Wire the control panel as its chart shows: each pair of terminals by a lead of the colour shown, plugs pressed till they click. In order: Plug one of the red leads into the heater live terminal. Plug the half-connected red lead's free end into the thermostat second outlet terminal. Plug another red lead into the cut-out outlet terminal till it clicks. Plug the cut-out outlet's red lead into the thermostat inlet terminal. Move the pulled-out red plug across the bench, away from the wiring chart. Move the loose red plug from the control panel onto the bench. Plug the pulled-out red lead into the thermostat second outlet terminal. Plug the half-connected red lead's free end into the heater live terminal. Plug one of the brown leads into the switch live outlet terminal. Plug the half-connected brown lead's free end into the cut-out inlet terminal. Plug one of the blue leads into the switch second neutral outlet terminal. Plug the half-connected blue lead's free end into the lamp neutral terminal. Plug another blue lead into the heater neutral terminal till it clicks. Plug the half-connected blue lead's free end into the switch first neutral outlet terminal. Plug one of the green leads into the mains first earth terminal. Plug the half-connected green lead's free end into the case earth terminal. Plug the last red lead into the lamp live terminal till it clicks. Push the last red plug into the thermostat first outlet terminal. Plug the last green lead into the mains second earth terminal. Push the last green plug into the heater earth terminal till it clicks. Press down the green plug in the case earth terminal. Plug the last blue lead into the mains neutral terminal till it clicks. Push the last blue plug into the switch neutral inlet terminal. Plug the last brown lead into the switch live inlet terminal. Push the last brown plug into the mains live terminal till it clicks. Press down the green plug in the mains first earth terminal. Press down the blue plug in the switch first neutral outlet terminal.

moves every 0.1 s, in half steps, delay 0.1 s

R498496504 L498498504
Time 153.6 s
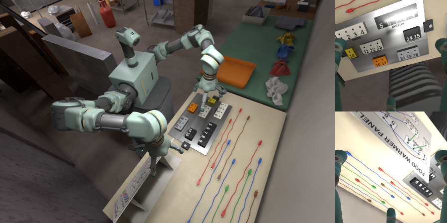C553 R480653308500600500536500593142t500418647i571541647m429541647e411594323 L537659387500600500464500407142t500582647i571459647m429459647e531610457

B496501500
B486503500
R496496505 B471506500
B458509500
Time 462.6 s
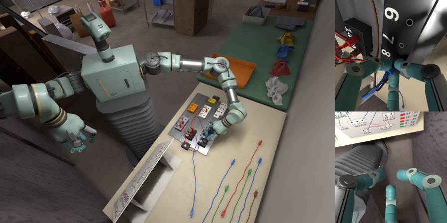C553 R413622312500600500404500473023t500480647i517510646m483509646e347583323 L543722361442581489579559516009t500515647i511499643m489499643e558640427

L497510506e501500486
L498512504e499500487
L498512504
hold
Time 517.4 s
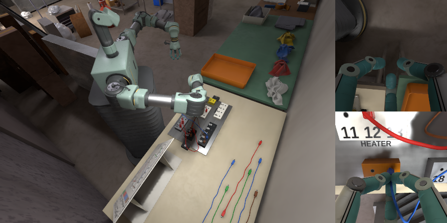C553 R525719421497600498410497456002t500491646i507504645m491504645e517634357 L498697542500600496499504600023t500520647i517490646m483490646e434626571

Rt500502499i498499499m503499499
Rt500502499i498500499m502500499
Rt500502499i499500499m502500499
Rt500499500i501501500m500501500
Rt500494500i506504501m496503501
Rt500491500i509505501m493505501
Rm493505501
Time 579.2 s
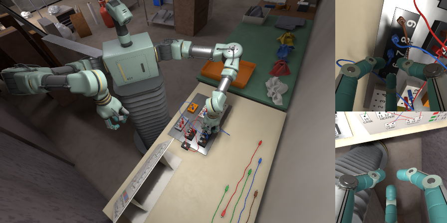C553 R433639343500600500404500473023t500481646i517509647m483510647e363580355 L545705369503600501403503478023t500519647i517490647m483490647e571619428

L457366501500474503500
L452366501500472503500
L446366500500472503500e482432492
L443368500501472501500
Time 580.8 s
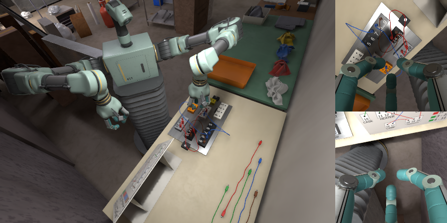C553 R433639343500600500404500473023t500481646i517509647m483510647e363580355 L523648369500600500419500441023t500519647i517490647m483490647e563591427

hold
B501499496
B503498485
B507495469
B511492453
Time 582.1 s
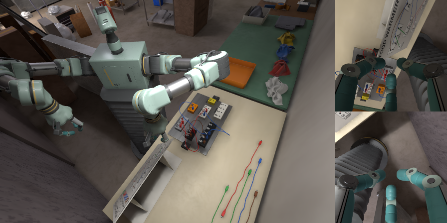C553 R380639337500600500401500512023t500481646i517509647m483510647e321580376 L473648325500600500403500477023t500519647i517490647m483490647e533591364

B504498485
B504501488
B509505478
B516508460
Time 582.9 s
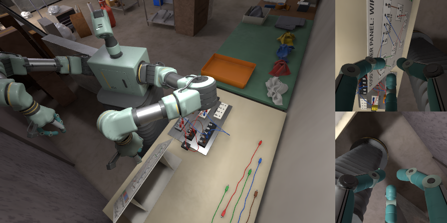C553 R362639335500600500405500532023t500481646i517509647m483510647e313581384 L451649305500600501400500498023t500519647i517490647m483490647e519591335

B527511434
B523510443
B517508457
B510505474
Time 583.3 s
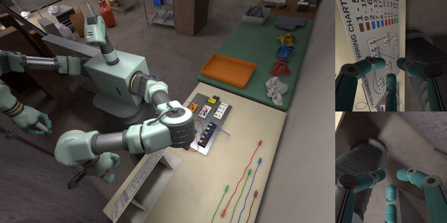C553 R345639337500600500413500549023t500481646i517509647m483510647e306580396 L428648291500600500401500517023t500519647i517490647m483490647e497591304

hold
hold
hold
hold
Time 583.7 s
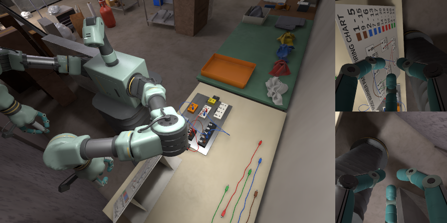C553 R344639338500600500414500551023t500481646i517509647m483510647e305580397 L426648290500600500402500518023t500519647i517490647m483490647e495591302

hold
hold
hold
hold
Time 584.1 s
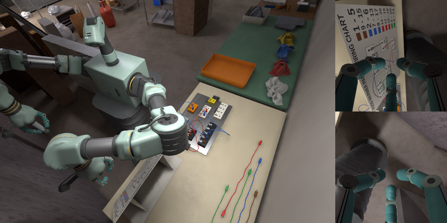C553 R344639337500600500414500551023t500481646i517509647m483510647e305580397 L425648290500600500402500518023t500519647i517490647m483490647e495591301

hold
L510496502500484502500m501500500
R500498504 L520498500500468502500
L526498496500454504500
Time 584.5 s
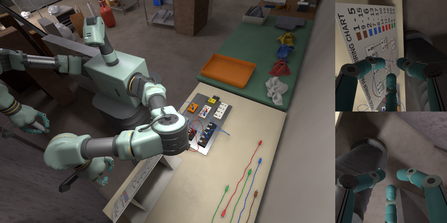C553 R344639338500600500414500551023t500481646i517509647m483510647e305580397 L426648290499600500401499512022t500519647i517490647m483490647e496591302

L526498496500450504500
L524498496500448504500
L524496498500448504500
L522496500498448504500
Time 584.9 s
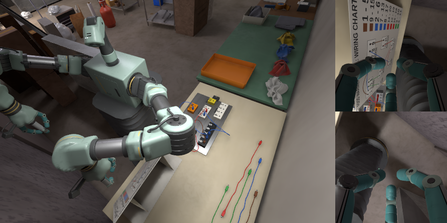C553 R344639337500600500414500551023t500481646i517509647m483510647e305580397 L430649289497600500401498488022t500519647i517490647m484490647e500593302

L522496500498448504500
L522498500498448504500
L524498498498446504500
L526498498498446506500
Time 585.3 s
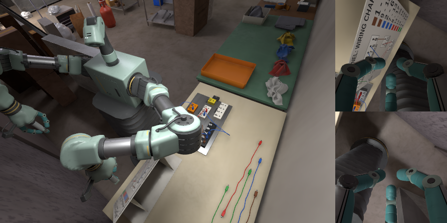C553 R344639338500600500414500551023t500481646i517509647m483510647e305580397 L434648288495600498408495460022t500519647i517490647m484490647e505595304

L526498498496448506500
L526496498496448504500
L526496498496448504500
L526496498496448504500
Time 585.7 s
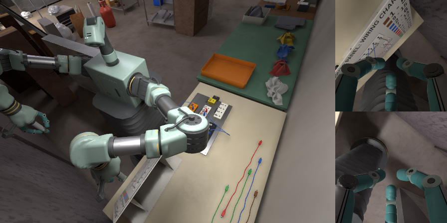C553 R344639338500600500414500551023t500481646i517509647m483510647e305580397 L438648287493600494426491433022t500519647i517490647m484490647e510598305

L526498498496448504500
L528498499494448504500
L528498499494448502500
L530498499494448502500
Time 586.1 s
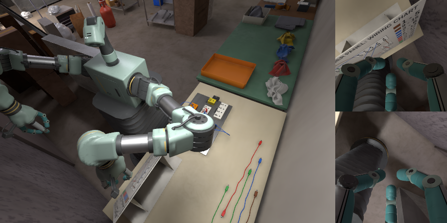C553 R344639338500600500414500551023t500481646i517509647m483510647e305581397 L443649286493599490448488415022t500519647i517490647m484490647e515600307

L530496499494448502500e516502510
L532496497494448502500e520502512
L534496497492448502500
L534496497492448502500
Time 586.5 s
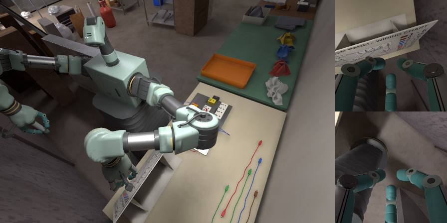C553 R344639338500600500414500551023t500481646i517509647m483510647e305581397 L448648285496599485474484405022t500519647i517490647m484490647e518601309

L534498497492448502500
L536498497492448500500
L536498497490448500500
L538498497490448498500
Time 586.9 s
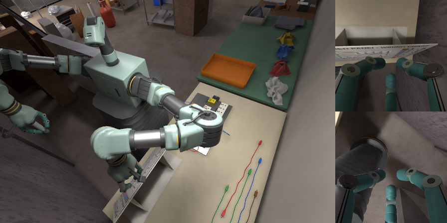C553 R344639338500600500414500551023t500481646i517509647m483510647e305581397 L453648284499598481499481402022t500519647i517490647m484490647e521602311

L540498497490448498500
L542500495490450498500
L542500495490450498500
L544502495490450496500
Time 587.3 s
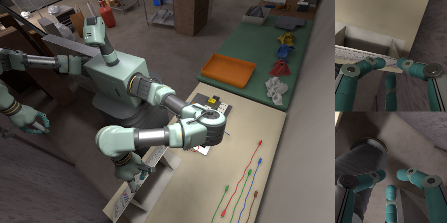C553 R344639338500600500414500551023t500481646i517509647m483510647e305581397 L459649283506597476526475407022t500519647i517490647m484490647e523604312

L542504495492452496500
L532502497494464496500
hold
L506498502
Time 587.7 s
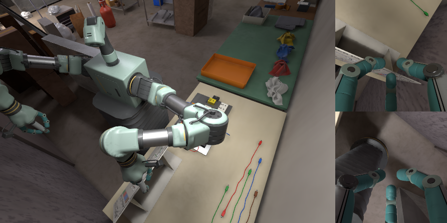C553 R344639338500600500414500551023t500481646i517509647m483510647e305581397 L466650281514596474547471416022t500519647i517490647m484490647e525605313

hold
hold
hold
L514502500496484498500
L530508497492468496500
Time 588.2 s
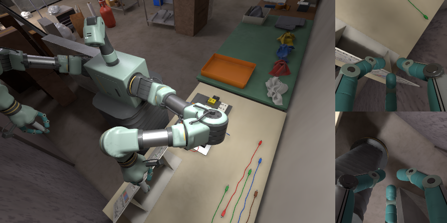C553 R344639338500600500414500551023t500481646i517509647m483510647e305581397 L467650281515595474549470418022t500519647i517490647m484490647e525605314

L544514493490456494500
L550516493490450492500
L552522493490450490500
L552524493490448490500
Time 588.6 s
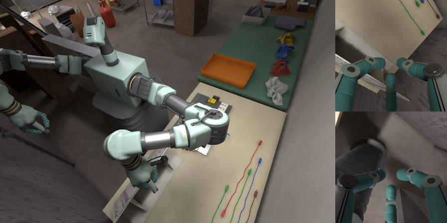C553 R344639338500600500414500551023t500481646i517509647m483510647e305581397 L473652280524594474565465432022t500519647i517490647m484490647e526606314

L552532491490450488500
L552536491492450488500
L552542491492450486500
L552548491492450484500
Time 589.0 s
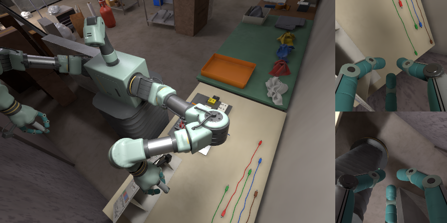C553 R344639338500600500414500551023t500481646i517509647m483510647e305581397 L483658278537590479579457456022t500519647i517490647m484490647e527609314

L550554491492450482500e488510486
L550558491494450482500e486514484
L550564491494450482500e484516482
L550570491496452480500
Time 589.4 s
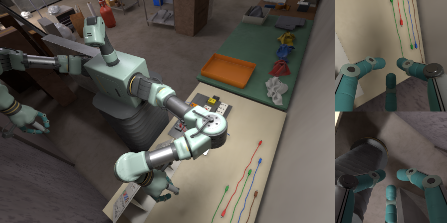C553 R344639338500600500414500551023t500481646i517509647m483510647e305581397 L491668276550586489584449481022t500519647i517490647m484490647e526611312

L552574489496452480500
L554576489498454478500
L558580489498454478500
L562584487500454476500
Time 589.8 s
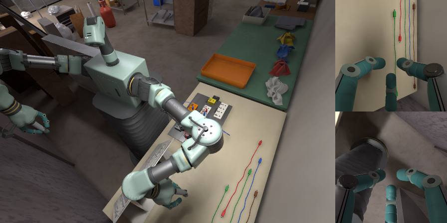C553 R344639337500600500414500551023t500481646i517509647m483510647e305580397 L500680274561579503579439503022t500519647i517490647m484490647e523615309

L566590487502454476500
L568594485504454474500
L570598485506456474500
L574602485506456474500
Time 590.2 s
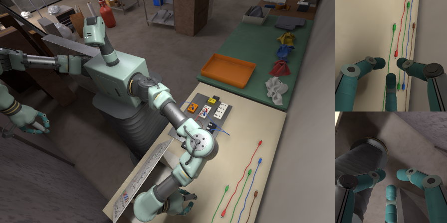C553 R344639338500600500414500551023t500481646i517509647m483510647e305580397 L511695272568570521567428520022t500519647i517490647m484490647e517623304

L580606487508458474500
L586608494511458472500
L596606504512462474500
L602600516512466476500
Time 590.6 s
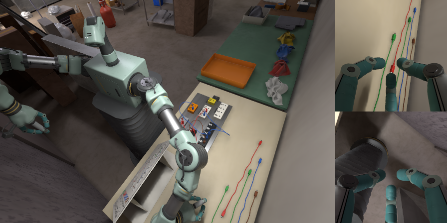C553 R344639337500600500414500551023t500481646i517509647m483510647e305580397 L524712270571557542550418528022t500519647i517490647m484490647e507637299

L605582534508478484500
L603564548504488490500
L595544556
L583532556
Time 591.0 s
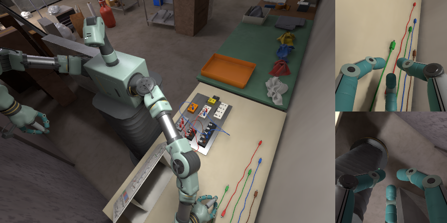C553 R344639337500600500414500551023t500481646i517509647m483510647e305580397 L540724276570550552540413529022t500519647i517490647m484490647e507649301

L563520547
L545514537
L526506522
hold
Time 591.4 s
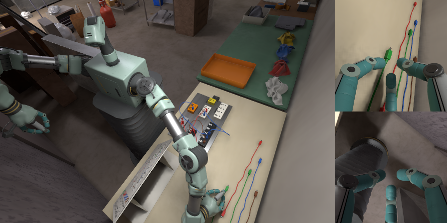C553 R344639338500600500414500551023t500481646i517509647m483510647e305580397 L549727282570550551540413529022t500519647i517490647m484490647e512650304

hold
hold
hold
L514502512
L530510521498500502500
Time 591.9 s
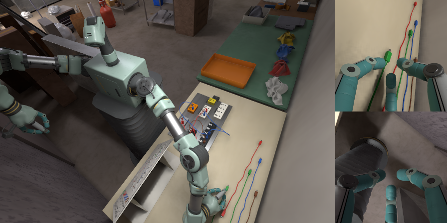C553 R344639338500600500414500551023t500481646i517509647m483510647e305581397 L550728283570550551540413529022t500519647i517490647m484490647e514650305

L545520531
L549526535496500504500
L539530529
L524530520
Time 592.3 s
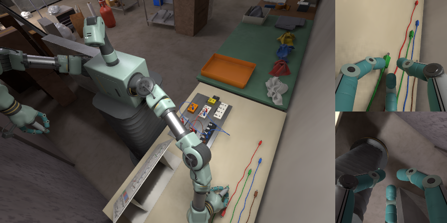C553 R344639338500600500414500551023t500481646i517509647m483510647e305581397 L555731286569551551541414530022t500519647i517490647m484490647e517651307

hold
L502510506
hold
hold
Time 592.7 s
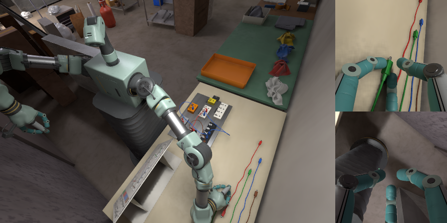C553 R344639338500600500414500551023t500481646i517509647m483510647e305581397 L558735288569552550542415531020t500519647i516493646m484492646e518653308

Li501496501m500497501
Lm500496501
Lt500496500i485506493m514505495
Li484507492m516506492
